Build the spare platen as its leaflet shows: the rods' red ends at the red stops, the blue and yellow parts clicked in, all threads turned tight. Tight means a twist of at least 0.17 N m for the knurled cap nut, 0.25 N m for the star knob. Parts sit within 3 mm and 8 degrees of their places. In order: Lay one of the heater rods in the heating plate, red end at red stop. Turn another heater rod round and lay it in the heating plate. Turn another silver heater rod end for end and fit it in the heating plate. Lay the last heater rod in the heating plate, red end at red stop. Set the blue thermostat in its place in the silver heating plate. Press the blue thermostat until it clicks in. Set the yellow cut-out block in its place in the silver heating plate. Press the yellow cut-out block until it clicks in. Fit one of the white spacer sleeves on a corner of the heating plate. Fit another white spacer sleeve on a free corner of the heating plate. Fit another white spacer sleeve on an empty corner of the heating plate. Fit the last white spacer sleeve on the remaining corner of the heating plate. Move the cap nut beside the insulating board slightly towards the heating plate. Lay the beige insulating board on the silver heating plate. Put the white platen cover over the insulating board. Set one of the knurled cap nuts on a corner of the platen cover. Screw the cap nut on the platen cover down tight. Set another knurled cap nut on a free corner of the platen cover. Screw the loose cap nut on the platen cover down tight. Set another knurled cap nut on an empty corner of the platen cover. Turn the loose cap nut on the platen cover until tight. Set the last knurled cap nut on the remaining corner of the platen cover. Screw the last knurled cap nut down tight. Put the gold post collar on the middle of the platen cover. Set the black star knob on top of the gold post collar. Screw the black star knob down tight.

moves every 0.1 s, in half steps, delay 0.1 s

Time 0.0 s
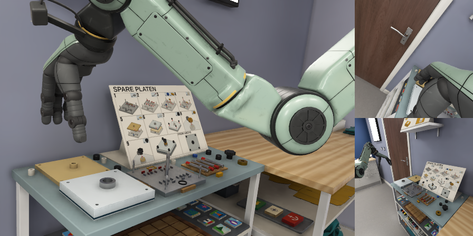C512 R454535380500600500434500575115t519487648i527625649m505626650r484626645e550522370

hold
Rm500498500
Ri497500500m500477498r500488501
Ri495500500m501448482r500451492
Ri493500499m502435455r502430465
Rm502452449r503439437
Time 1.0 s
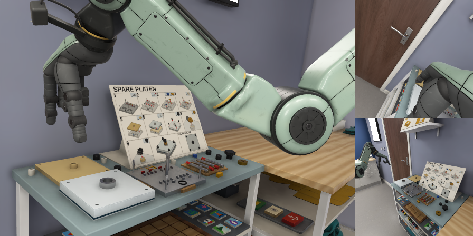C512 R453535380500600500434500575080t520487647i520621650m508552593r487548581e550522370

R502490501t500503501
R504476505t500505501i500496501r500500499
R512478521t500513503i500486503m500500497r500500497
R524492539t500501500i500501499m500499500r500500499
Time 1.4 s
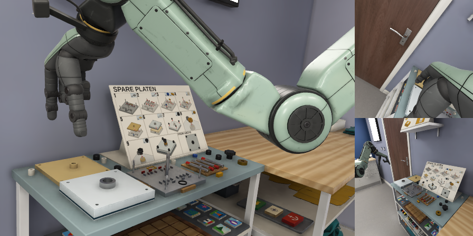C512 R455532382500600500434500575072t520493649i520616651m508553589r487548579e550521371

R539510562500498500500i500505499m500500501r500500501
R551526583
R557538595500498500500r500500501
R559540596
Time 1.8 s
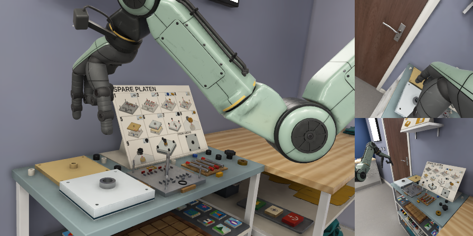C512 R465537399500600500433500574077t520491648i520621650m508553590r487548580e559529379

R559540596500498500500
R559540596
R559540596501498498500
R559540596
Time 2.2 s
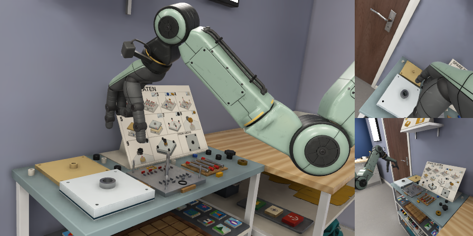C512 R478546420500600500432500573077t520491648i520621650m508553590r487548580e572537388

R557540598
R559540596500498500500
R559540596
R559540596
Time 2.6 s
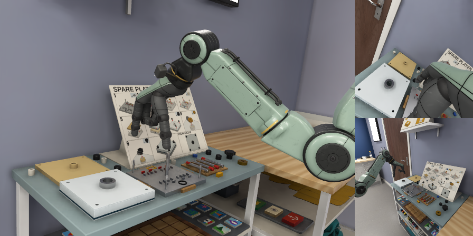C512 R491555442500600499431501572077t520491648i520621650m508553590r487548580e583541394

R559540596503498500500
R559540596
R559538596500498500500
R559540596
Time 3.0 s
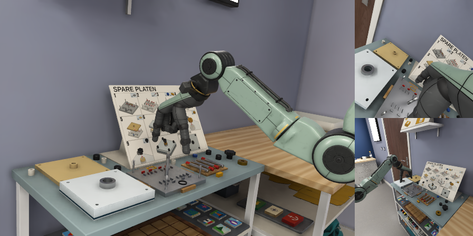C512 R504563463500600499429501571077t520491648i520621650m508553590r487548580e591542399

R559540596
R559538596503498500500
R559538596
R560540595
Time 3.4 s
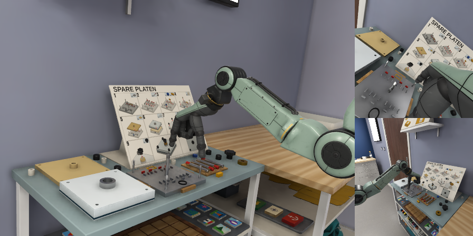C512 R518572485500600499428501570077t520491648i520621650m508553590r487548580e595542405

R551540583502498501500
R539540565
R525536540
R510530517
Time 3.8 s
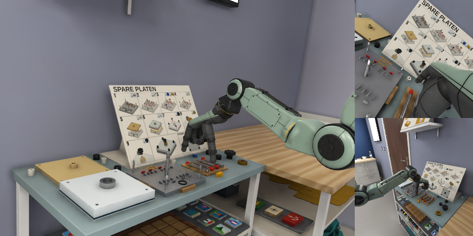C512 R527581500500600499428500569077t520491648i520621650m508553590r487548580e598541411

R500518503
hold
hold
hold
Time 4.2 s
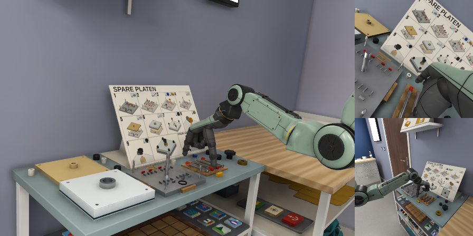C512 R527584500500600500428500569077t520491648i520621650m508553590r487548580e598541411

R500502500
R500514500
R498528499498498499500t500503500i500498500
R498532499t500507500i500495500
R499526502i500495500
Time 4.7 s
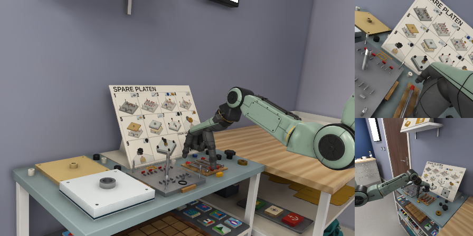C512 R527588500500600499427501568075t520492648i520619650m508553590r487548580e598541411

R500516500t500506500i500495500
Rt500506500i500494500
Rt500502500i500499500
Rt500509501i500492501m500500499r500500499
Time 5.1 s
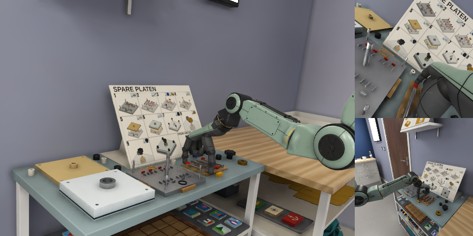C512 R527591500500600499427501568066t520498648i520614650m508553590r487548580e598541411

Rt500517501i500485502m500499496r500500496
Rt500522501i500478502
Ri501479502m500500496r500500496
Rt501522501i501478501m500500496r500500497
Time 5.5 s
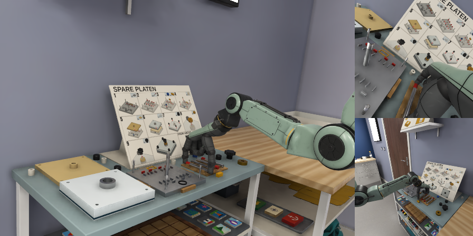C512 R527590500500600499427500568063t519500648i519613650m508552586r487548576e598541411

R500498500m500500496r500500497
R500484500m500500496r500500497
R500466500m500500496r500501497
R493444493
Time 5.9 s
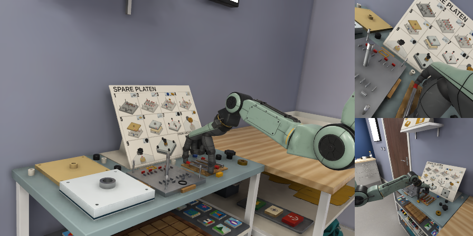C512 R527587500500600500427500568064t519500649i519612650m508552581r487549572e598541411

R483430483m500500496r500501497
R467438467
R452460451m500501497r500501497
R442488441
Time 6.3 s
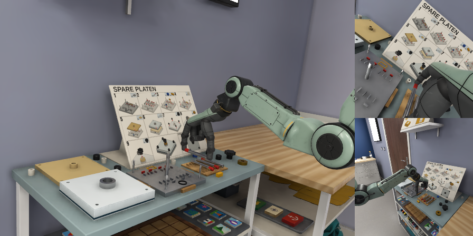C512 R522575495500600500427500568064t519500649i519612650m508552577r487550569e595540410

R442512441
R457534454500502500500m500501500r499501499
R474548471
R488544486
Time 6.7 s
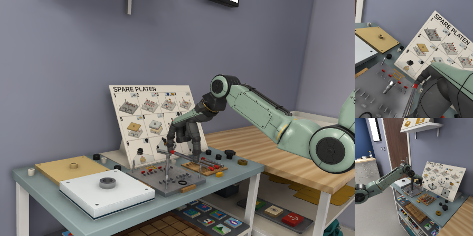C512 R511579483501600500428501569064t520500649i519612650m508554576r486551567e593541405

R496528495
R500512500
R500502500
hold
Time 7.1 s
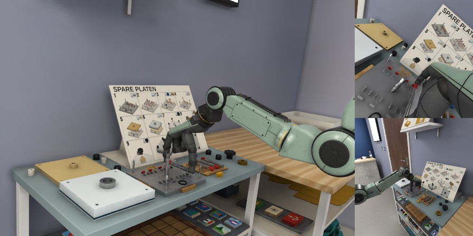C512 R510585482500600500428500569065t520500649i519612650m508554576r486551567e593542404

hold
R500504500
R500510500500498500500
R500510500
R500508500t500517501i501485501
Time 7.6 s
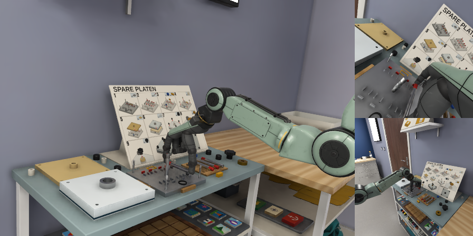C512 R510586482500600500427501569065t520500649i519612650m508554576r486551567e594542404

R500504500t500506501i500495501
R500502500t500499500i500501500
hold
Rt500499500
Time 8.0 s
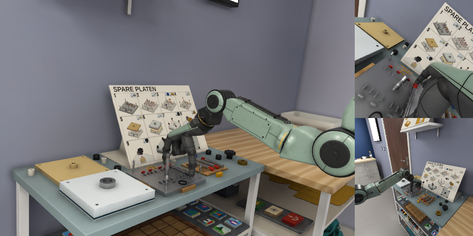C512 R510587482500600500427500568068t519498648i519615650m508554576r486551567e594542404

Rt500499500i500501500
Rt500497500i500502500
Rt500494500i500507500m500499504r500499503
Rt500493500i500508499m500500507r500499506
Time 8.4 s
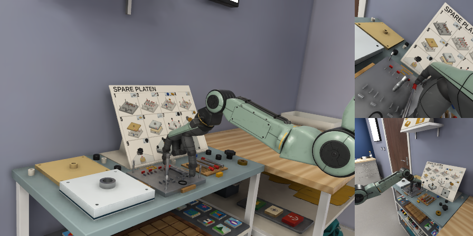C512 R510587482500600500427500568072t519494648i519618650m508554577r486551568e594542404

Ri500504500m500500507r501499506
Rt500499500m500500507r501499507
Rm500499506r500499506
Rm500499505r500499505
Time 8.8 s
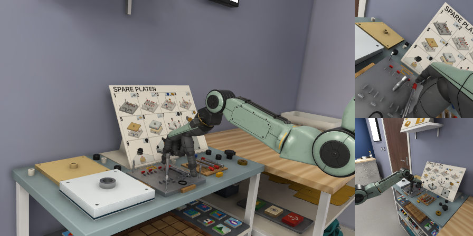C512 R510587482500600500427500568078t519490648i519622649m508553586r487549576e594542404

Rm500499503r500499503
hold
Rm500500501
hold
R500498500
R500490500
R500482500
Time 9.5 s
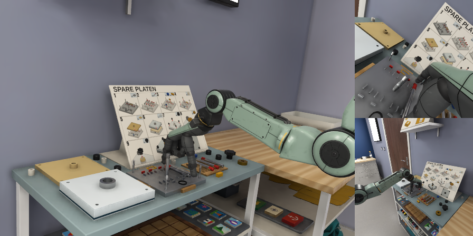C512 R510587482500600500427500568078t519490648i519622649m508552589r487548579e594542404

R500478500
R500478500
hold
hold
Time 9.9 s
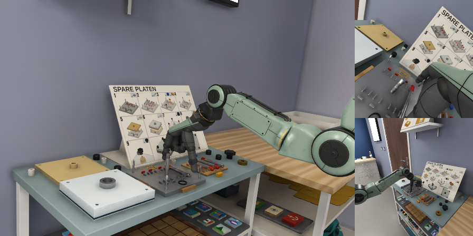C512 R510582482500600500427500568078t519490648i519622649m508552589r487548579e593542404

R500500500
hold
R499498502
R494490505498494503500
R486478512496488505500
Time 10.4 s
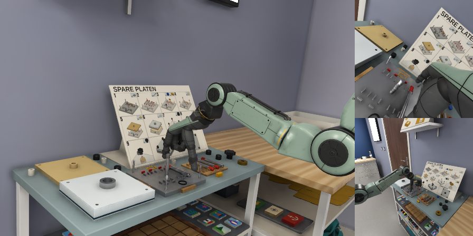C512 R509582482500600499427500568078t519490648i519622649m508552589r487548579e593541405

R486466527499486509500
R493460537499490514500
R518470543501508516500
R548490542501526513500
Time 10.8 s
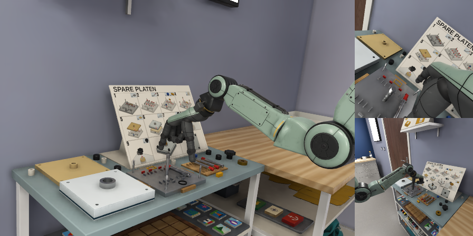C512 R507574489492600498422495563078t519490648i519622649m508552589r487548579e592540410

R574512544501534508500
R587526548502530501500
R580536550501508491500
R564538548498486482500
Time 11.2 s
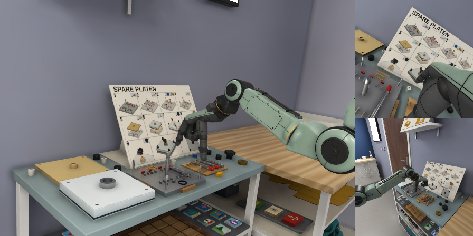C512 R523577499488599501437491577078t519490648i519622649m508552589r487548579e599542409

R540530536498480482500
R519518521499484487500
R508508506500490493500
R503500500
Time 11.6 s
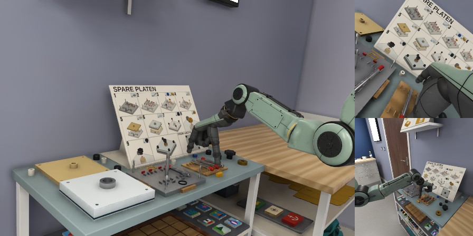C512 R532583506499600499427500569078t519490648i519622649m508552589r487548579e598540415

hold
hold
R497516500
R497530500t500503500i500497500
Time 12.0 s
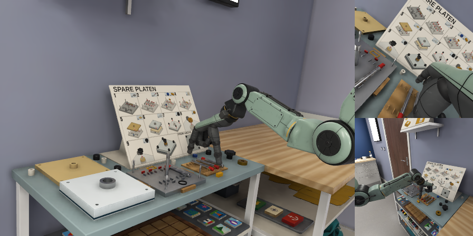C512 R532584506499600500427500568078t519490648i519622649m508552589r487548579e598540414

R498532499t500506500i500494500
R500528500i500494500
R500516500t500505500i500494500
Rt500505500i500493500
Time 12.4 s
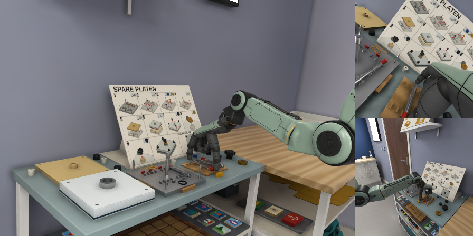C512 R532590506500600499427500568069t519496649i519615650m508552589r487548579e599540414

R501500498t500506500i500493500
Rt500505501i500495501
Rt500513502i501488502m500500497r500500497
Rt501521502i502480502m500500496r500500496
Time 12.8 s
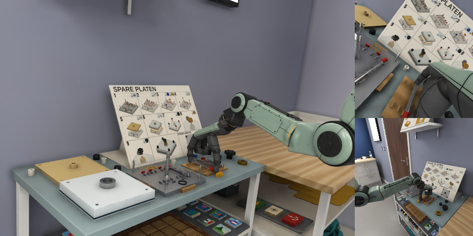C512 R532591506499600500427500568066t519497648i519613649m508552589r487548579e599540414

Rt501522501i502479501
Ri501479501m500500496r500500497
R500496500m500500496r500500497
R500482500r500500497
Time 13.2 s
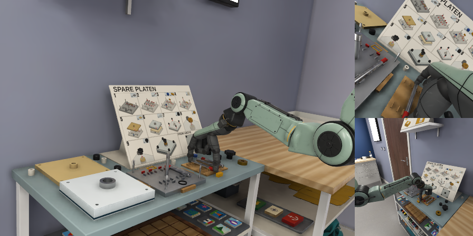C512 R532590506499600500427500568064t520499649i520612650m508553584r487548575e599540414

R498466499500502500500m500500496r500501497
R491448489500506500500m500500496r500501497
R480436473500512500500
R463438451500522497500m500500497r500501497
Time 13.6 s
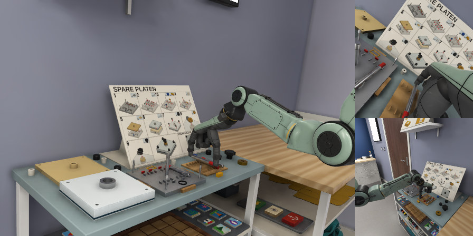C512 R530580503499600500430499572064t520499649i519612650m508553579r487549570e598540412

R447444430500530497500
R438450418500536500500m500501498r500501498
R433454415500540500500
R433462412498540499500m500501499r500502499
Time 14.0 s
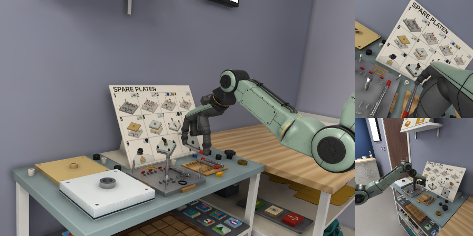C512 R519570488500600500448500586065t520499649i519612650m508553577r487550568e592541405

R429470410498540499500
R429482407498542499500
R427492406500542500500
R427504406500542500500
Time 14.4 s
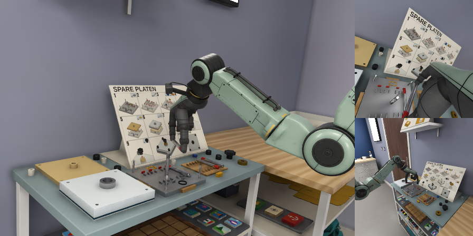C512 R503564468500600500478500598065t520499649i519612650m508554576r487552567e581539399

R429514407498542499500
R431524408497542500500
R433534412499540502500
R438538418500536500500
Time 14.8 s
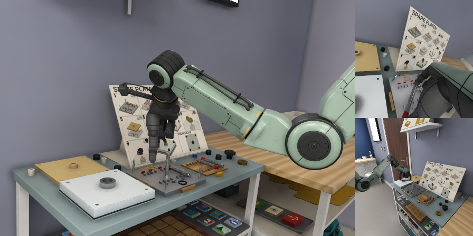C512 R487568448499600500510500599065t520499649i519612650m508554576r487552567e566533393

R445538426498534499500
R458544442497526500500
R471550462499516502500
R485548479499508502500
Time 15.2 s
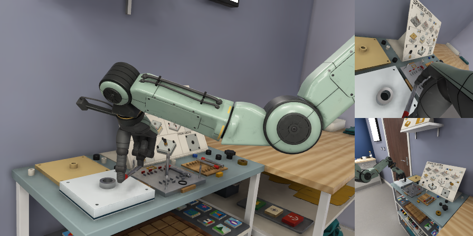C512 R476578433500600501533499595065t520499649i519612650m508554576r487552567e555525388

R495538494
R502524501
hold
hold
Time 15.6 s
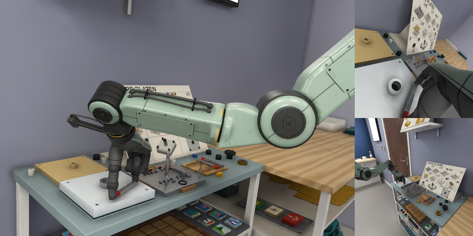C512 R475585432500600500535500594065t520499649i519612650m508554576r487552567e554525388

hold
Rt500518501i501482501
Rt500507501i500493501
R500502500t500499500i500501500
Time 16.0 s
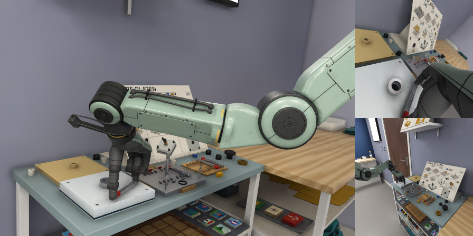C512 R475585432499600500535500594067t520498649i519613650m508554576r487552567e554525388

hold
Ri500501500
Rt500499500
Rt500498500i500502500
Rt500494500i500507500m500499503r500499502
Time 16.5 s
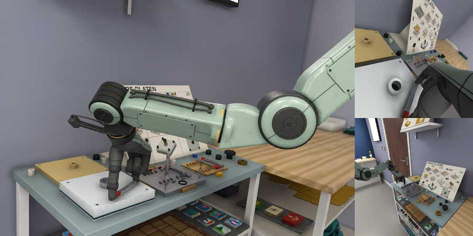C512 R475585432499600500535500594069t520496649i519614650m508554576r487552567e554525388

Rt500493500i500509499m500499507r500497507
Ri500505499m500498509r500497508
Rt500499500m500499508r500498508
Rm500500506r500499506
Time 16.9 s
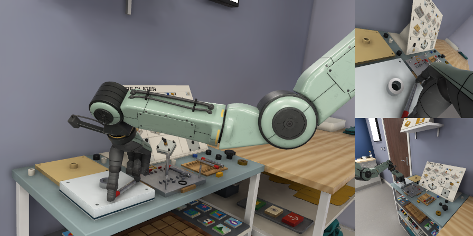C512 R475585432499600500535500594078t520490648i519621650m508552584r487549574e554525388

Rm500501504
Ri500504499
Ri500505499r500500501
R500498500t500501500m500500501
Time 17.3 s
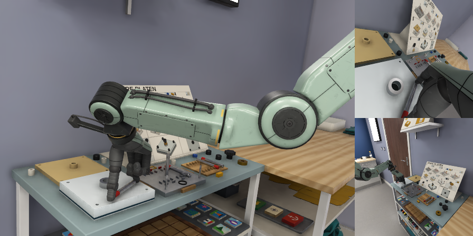C512 R475585432499600500535500594077t519490648i519620650m508553589r487548579e554525388

R500484500i500501499
R500466500500498500500
R500458500500482500500i500501500
R500460500500462500500
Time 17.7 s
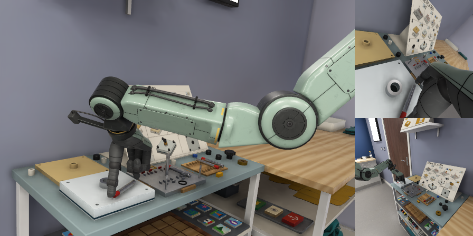C512 R475580432499600500532500595075t520491648i519617651m508553590r487548580e556526388

R500474500500444500500
R502488501500430500500
R502498501500424500500
R500498500500422500500
